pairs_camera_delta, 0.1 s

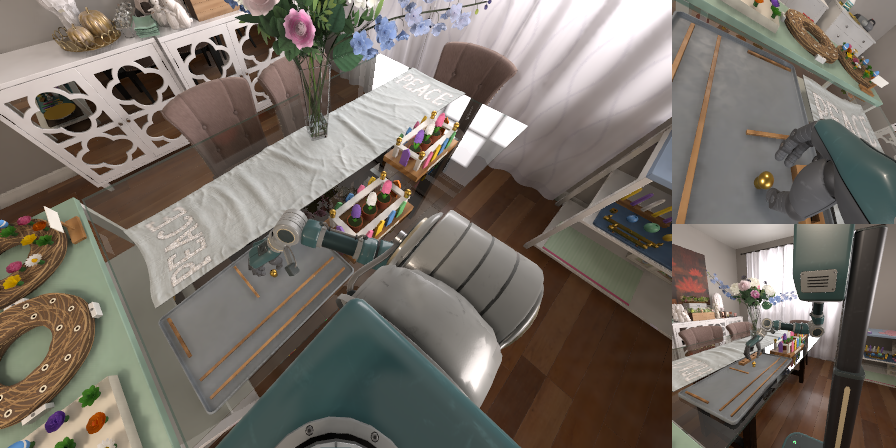R -208 141 708, 0 50 86, -97 23 -13, 33, tips 15 22 125, 24 71 126, 6 71 126, -9 40 66, -21 39 60. Base. Head -46 60. Camera 755, 0 -49 -87

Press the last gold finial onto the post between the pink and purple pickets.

position x=+0 y=+0 z=+1 grip=-1 thumb thumb_x=+0 thumb_y=+0 thumb_z=+0 index index_x=+0 index_y=+0 index_z=+0 middle middle_x=+0 middle_y=+1 middle_z=+0 ring ring_x=+0 ring_y=+0 ring_z=+0 little little_x=+0 little_y=+0 little_z=+0
